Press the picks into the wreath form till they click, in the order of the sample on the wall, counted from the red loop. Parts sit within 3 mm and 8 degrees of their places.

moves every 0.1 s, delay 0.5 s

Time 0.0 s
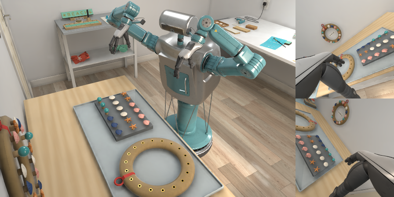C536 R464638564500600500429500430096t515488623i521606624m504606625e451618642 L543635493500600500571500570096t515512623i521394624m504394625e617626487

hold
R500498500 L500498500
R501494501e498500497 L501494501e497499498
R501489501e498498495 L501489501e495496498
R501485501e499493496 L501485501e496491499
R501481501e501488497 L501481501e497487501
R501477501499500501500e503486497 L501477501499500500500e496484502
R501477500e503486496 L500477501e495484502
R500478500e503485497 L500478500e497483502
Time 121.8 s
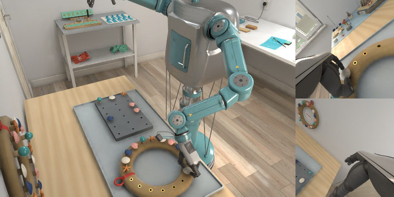C536 R445575558500600500410500457096t515488623i521606624m504606625e465571626 L539699400500600498442502581017t518475605i518431607m507456565e590627443

Lt500503500i500497500
L499500500t500504500i500497500
L499497500t500502500e499496498
L500494500t499501500i499498500m500500504e501494498
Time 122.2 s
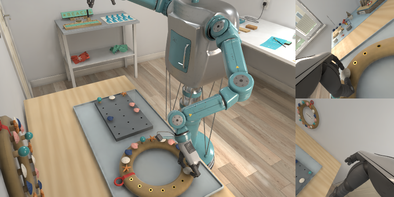C536 R445575557500600500410500457096t515488623i521606624m504606625e465571626 L539699400501600499442501581017t518476605i517431607m507456565e590627443

L499489502499502500500t499501501m500500506e504493498
L498486505500505500500i499498501m500500506
L495486511500509500500m500500505
L491489516500512500500
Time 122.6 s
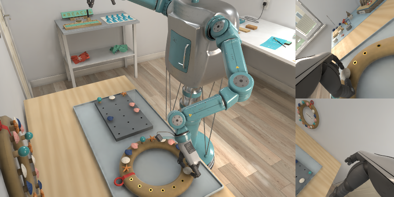C536 R445575557500600500410500457096t515488623i521606624m504606625e465571625 L539699400501600499442501581022t518479605i518428607m507456565e590626443

L488494521500516500500
L486497525500518500500m499500501
L486498527500518500500
L485499527500519500500m500500501
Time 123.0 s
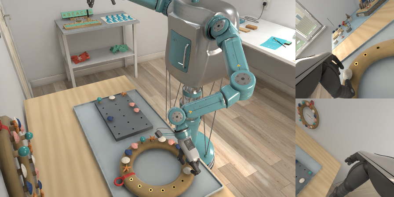C536 R445575557500600500410500457096t515488623i521606624m504606625e465571626 L538693402500600498448502586024t517480606i516426608m507457572e592623442

L485500528501519500500
L485501528501519500500
L485500527500519500500
L485500527500519500500
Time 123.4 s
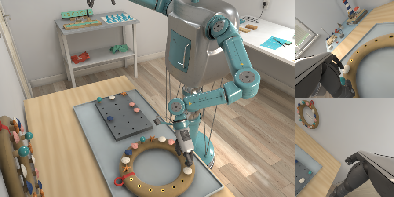C536 R445575557500600500410500457096t515488623i521606624m504606625e465571626 L533692411500600498468502595024t517480606i516425608m506457574e595622441

L485500528501519500500
L484500528501518500500e496500499
L485500527500518500500
L485500527500519500500
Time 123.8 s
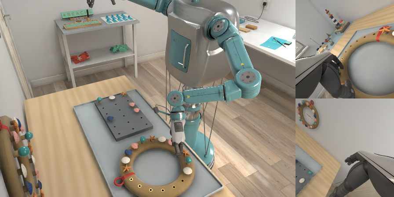C536 R445575557500600500410500457096t515488623i521606624m504606625e465571626 L527692423500600498497502600025t517480606i516425608m506457574e596622442

L485500527500519500500
L485500527500519500500
L485500527500519500500
L485500527501518500500
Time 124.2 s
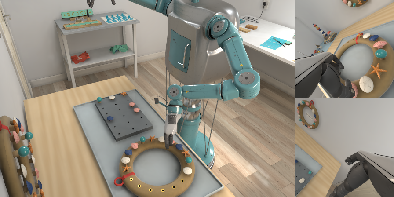C536 R445575557500600500410500457096t515488623i521606624m504606625e465571626 L520691436500600498524502597025t517480606i516425608m506457574e594623442

L485500528501519501500
L485500528500519501500
L485501527500518500500
L485500527500519500500
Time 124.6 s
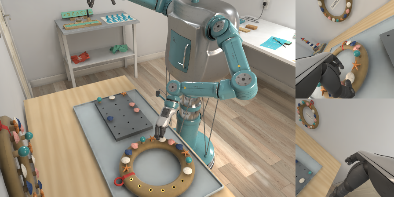C536 R445575557500600500410500457096t515488623i521606624m504606625e465571626 L513691449500600498554502584025t517480606i516425608m506457574e593625442

L485500527500519500500e489501501
L485500528501519500500e487501501
L485500527501519500500e487503502
L485500527500519500500e487504502
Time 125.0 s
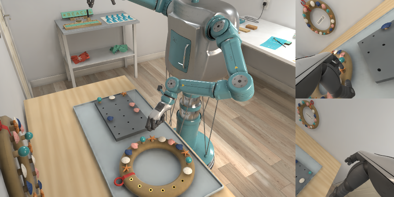C536 R445575557500600500410500457096t515488623i521606624m504606625e465571626 L508691460499600498573502568025t517480606i516425608m506457574e589628443

L485500527500518500500e485503503
L485500528501518500500
L485500527500519500500
L485500527500519500500
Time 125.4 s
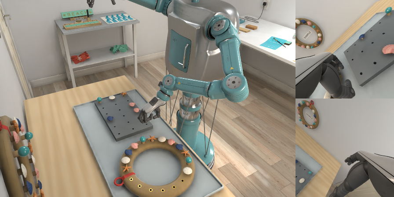C536 R445575557500600500410500457096t515488623i521606624m504606625e465571626 L501691472499600499589502545025t517480606i516425608m506457574e584629444

L485500527501519500500
L485500527501518500500
L487500524500516500500
L489500521500514500500
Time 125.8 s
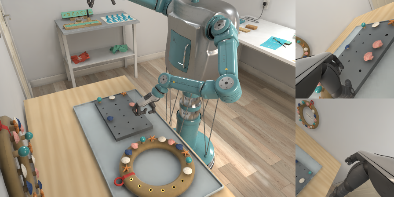C536 R445575557500600500410500457096t515488623i521606624m504606625e465571626 L495692484499600500598501518025t517480606i516425608m506457574e577630446

L491501515500511501500
L495504510500508500500
L498502505
L499500502
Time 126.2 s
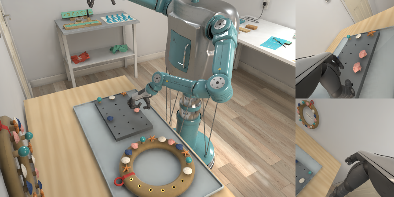C536 R445575557500600500410500457096t515488623i521606624m504606625e465571626 L488692496499600500600501490025t517480606i516425608m506457574e569631448

hold
hold
L500507500i500501500
L501514500e500503501
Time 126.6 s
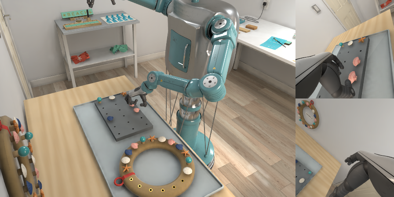C536 R445575557500600500410500457096t515488623i521606624m504606625e465571626 L485692501499600500597501476025t517480606i516425608m506457574e565631450

L501517500
L500517499
L500513500
L501509500
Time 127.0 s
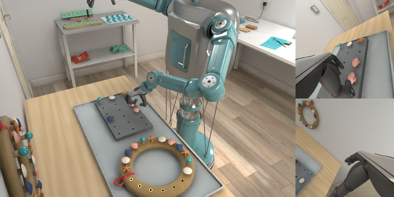C536 R445575557500600500410500457096t515488623i521606624m504606625e465571626 L485693502499600500597501476024t517480606i516426608m506457574e565632450

hold
L500501500
hold
hold
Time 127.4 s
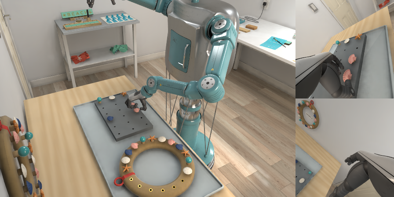C536 R445575557500600500410500457096t515488623i521606624m504606625e465571626 L485700502499600500597501476024t517480606i516426608m506457574e565634451

Lt500498500i501503500
Lt500493500i501508500
Lt501489500i501511500
Lt501489500i500505500
Lt500499500i500501499
Lt500502499i501502498m500500498
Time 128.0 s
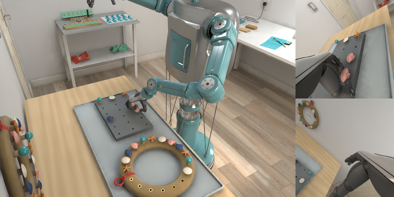C536 R445575557500600500410500457096t515488623i521606624m504606625e465571626 L485701502499600500597501476024t517480606i516426608m506457574e565635451

Lm500500497
Lt500501499m500500497
Lm500500497
L500499500i500501500m500500497
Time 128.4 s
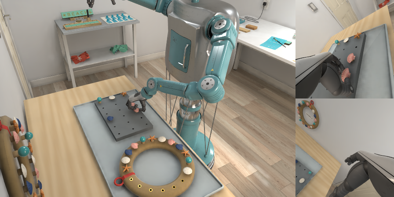C536 R445575557500600500410500457096t515488623i521606624m504606625e465571626 L485701502498600500597502476014t517473607i517433608m506457574e565634451

L500497500m500500497
L500492500t500497500i500503500m500500497
L500488500m500500497
L500485500i500504499m500499498
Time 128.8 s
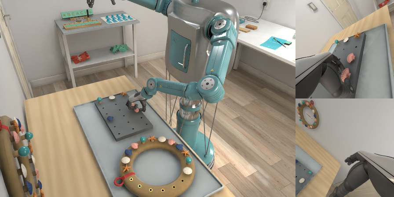C536 R445575557500600500410500457096t515488623i521606624m504606625e465571626 L485701502499600500597501476016t517476606i518434607m506457571e565635451

L500484500
L500489500
hold
L500499500
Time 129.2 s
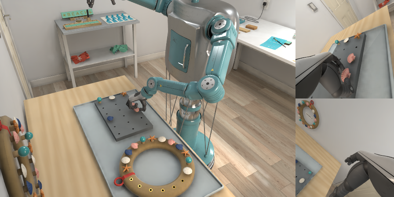C536 R445575557500600500410500457096t515488623i521606624m504606625e465571626 L485699502499600500597501476015t517475606i518434608m507456568e565633451

hold
L500499499
L502493496
L504486490500498500500
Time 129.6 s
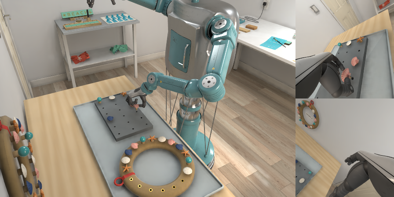C536 R445575557500600500410500457096t515488623i521606624m504606625e465571626 L485694502499600500597501476015t517474607i517434608m506456566e565632450

L508484480500497500500
L513486470500496500500
L517490460500494500500
L519495455501494500500e533480486
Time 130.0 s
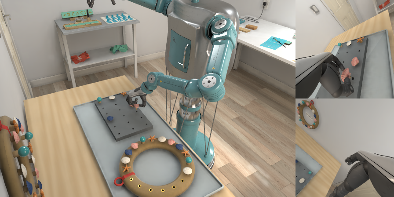C536 R445575557500600500410500457096t515488623i521606624m504606625e465571626 L486693501499600500597501476015t517474607i517434608m506456566e565631449

L521498453500494500500e533479488
L521499452500494500500
L521500453500494500500
L520500452500494500500
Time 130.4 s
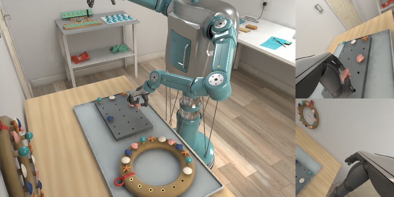C536 R445575557500600500410500457096t515488623i521606624m504606625e465571626 L490687491498600500598502481015t517474607i517434608m506456566e575625443

L520501452500493499500
L520501453500493499500
L521500453500494500500
L521500452499494500500
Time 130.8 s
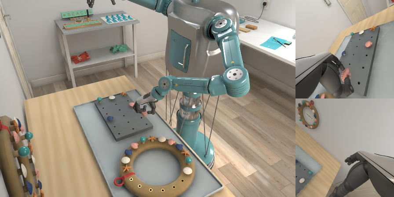C536 R445575557500600500410500457096t515488623i521606624m504606625e465571626 L498686470498600500599502490015t517474607i517434608m506456566e589616439

L521500452499494500500
L520500453500494500500
L520500453500494500500
L520500452500494500500
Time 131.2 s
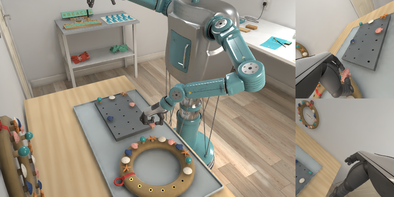C536 R445575557500600500410500457096t515488623i521606624m504606625e465571626 L507686450499600500600501500015t517474607i517434608m506456566e599610438

L521500452500494500500
L520500453500494500500
L520501453499494500500
L520503454499494500500
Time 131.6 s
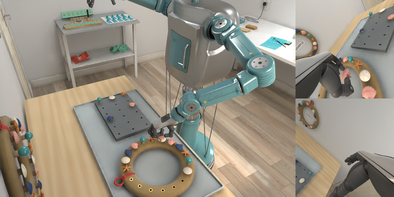C536 R445575557500600500410500457096t515488623i521606624m504606625e465571626 L516686429498600500600502509015t517474607i517434608m506456566e605606439

L518506459500494500500
L515510466500495500500
L510514478e488509499
L505515488499498500500
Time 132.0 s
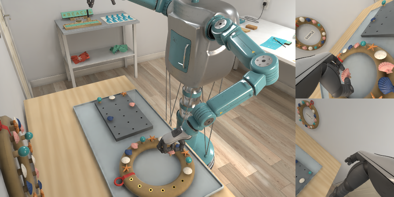C536 R445575557500600500410500457096t515488623i521606624m504606625e465571626 L525686408498600500598502518015t517474607i517434608m506456566e606606439

L501509495
hold
hold
hold
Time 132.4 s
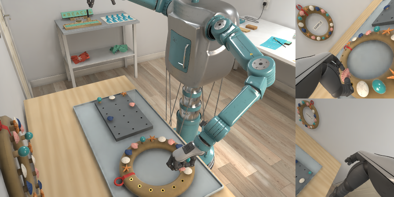C536 R445575557500600500410500457096t515488623i521606624m504606625e465571626 L532689392498600500597502526015t517474607i517434608m506456566e602610439

L500504501
L501508501
L501510501t500497499i501505499m500500499
L500510500
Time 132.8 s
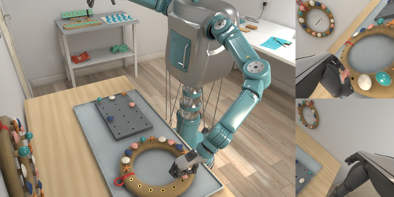C536 R445575557500600500410500457096t515488623i521606624m504606625e465571626 L532692390498600499596502527015t517474607i517434608m506456566e601611439

L500510499t500497498
L500510500
L501511500
L502512501
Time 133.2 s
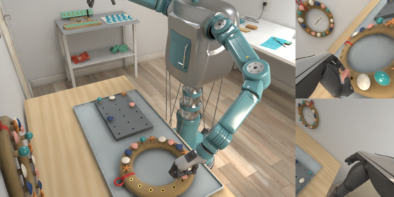C536 R445575557500600500410500457096t515488623i521606624m504606625e465571626 L533695390498600499596502527015t517474607i517434608m506456566e600613439

L503512501t500498499
hold
hold
hold
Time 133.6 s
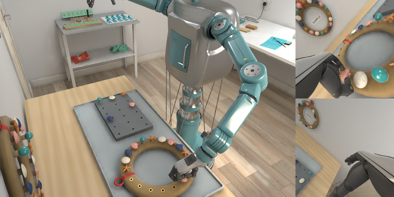C536 R445575557500600500410500457096t515488623i521606624m504606625e465571626 L532698390498600499596502527014t517474606i518434608m507456565e599615440

L500505501t500499500i500504499
L500501500i500502500
L500500500501500499500t500501500i500499500
L500500500t500502500
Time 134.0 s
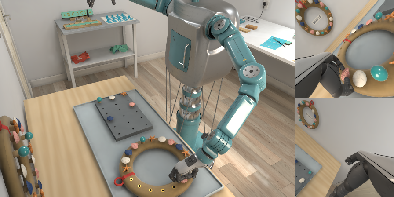C536 R445575558500600500410500457096t515488623i521606624m504606625e465571626 L533699390497600499596503527014t517474605i518433607m507456565e598616440

Lt500503499i500497500
L500499500t500503499i500496500
L499497500t499504500i499494500
L498494501i499494500
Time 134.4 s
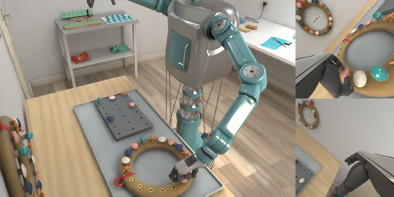C536 R445575557500600500410500457096t515488623i521606624m504606625e465571626 L533699390498600500596502527015t517474606i518433608m507456565e599616440

L498488504i499495500
L496483509500501500500
L490483521500502500500
L485488532500503500500m500500501
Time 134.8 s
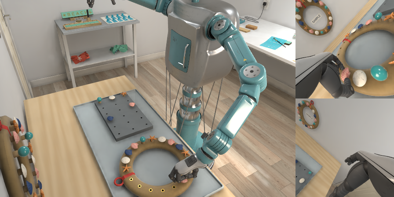C536 R445575557500600500410500457096t515488623i521606624m504606625e465571626 L533699389498600500596502527020t517477605i517430608m507456565e599615440

L481495541500503500500i500501500m500501505
L479498547500503500500i500502500m500500506
L478499550500504500500m500500506
L477500550500504500500t500501501m500500504
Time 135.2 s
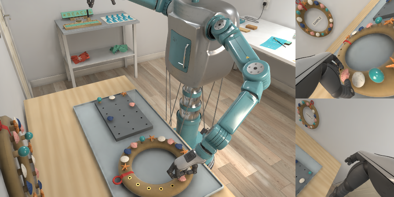C536 R445575557500600500410500457096t515488623i521606624m504606625e465571626 L531693394498600500597502526024t516479606i516425608m507456565e602611439

L477501550501503500500m500500503e492500498
L477501550501503500500e490503498
L477500549500503500500
L478500550500503500500
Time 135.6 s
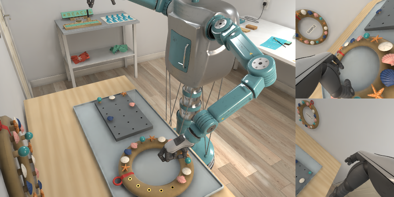C536 R445575557500600500410500457096t515488623i521606624m504606625e465571626 L522691413498600499598502521023t516479606i516426608m507456571e605607439

L478499549500503500500
L477500549500503500500
L477501549500503500500
L478501550501504500500
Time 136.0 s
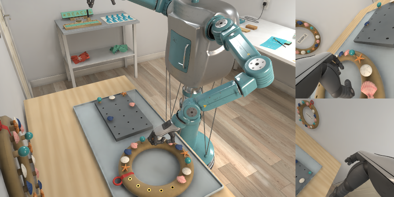C536 R445575557500600500410500457096t515488623i521606624m504606625e465571625 L512692435499600500599501516024t516480607i516427608m506456574e600609438

L478500549501504500500
L478500549500503500500e468518508
L477500550500503501500e465518510
L477500550500504501500
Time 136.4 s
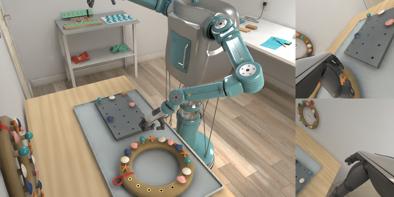C536 R445575557500600500410500457096t515488623i521606624m504606625e465571625 L503692457499600499599501511024t516480607i516427608m506456574e592616439

L478500549500504500500
L477500549500503500500
L477500550500503500500
L478500550500504500500e461513525
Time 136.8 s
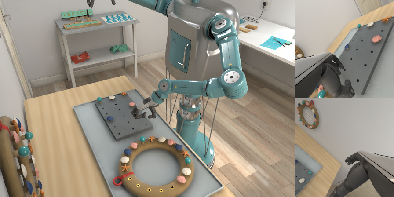C536 R445575557500600500410500457096t515488623i521606624m504606625e465571626 L493691479498600500600502506024t516480607i516427608m506456574e578624443

L478500549500504500500e462510527
L478500549500503500500e463510531
L478500550500503500500e465510534
L478500549500503500500e467508535
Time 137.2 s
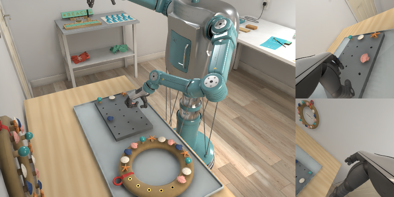C536 R445575557500600500410500457096t515488623i521606624m504606625e465571625 L484691500498600500600502501024t516480607i516427608m506456574e562633451

L480500544500503501500e472505533
L483500538500503501500
L487501528
L491503519501502500500
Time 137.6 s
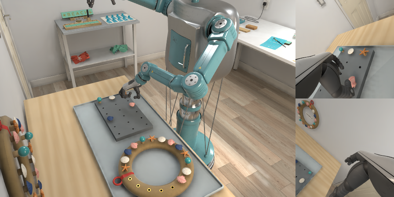C536 R445575557500600501410500457096t515488623i521606624m504606625e465571626 L473692525499600500600501495024t516480607i516427608m506456574e546637465

L496503509
L499501503
hold
hold
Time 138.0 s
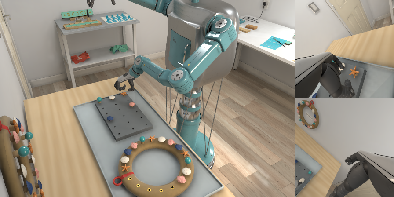C536 R445575557500600500410500457096t515488623i521606624m504606625e465571626 L467692539498600500600502492024t516480607i516427608m506456574e536639478

L501506499t501497500i500503500
L501512499t501495500i501505500
L500515500
L500514500t500499499i500501499
L500512500t500501500i500501500
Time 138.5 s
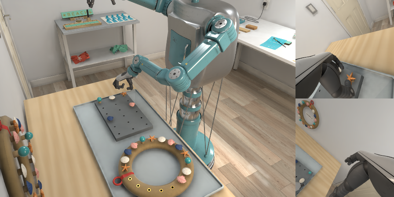C536 R445575557500600500410500457096t515488623i521606624m504606625e465571626 L466692541498600500600502491024t516480607i516427608m506456574e535639480

L500508500t500502500
Lt500499500i500503500m500500499
Lt500500499i500500501m500500501
L500500500t500497499i500502499m500500499
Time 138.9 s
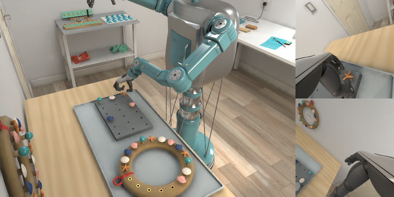C536 R445575557500600500410500457096t515488623i521606624m504606625e465571626 L466697541498600501600502491017t517476607i517431607m506456574e536642481

Lt500498500i500499500m500500501
Li500503500
Lt501496501i501504501
Lt501496500
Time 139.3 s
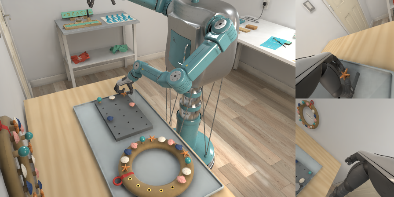C536 R445575557500600500410500457096t515488623i521606624m504606625e465571626 L466700541498600501600502491016t517476606i517433608m506456574e537642482

Lt501496500i501505500
Lt500497500i500505500
Li500505500
Lt500498500i500505500
Lt500500499i500501500
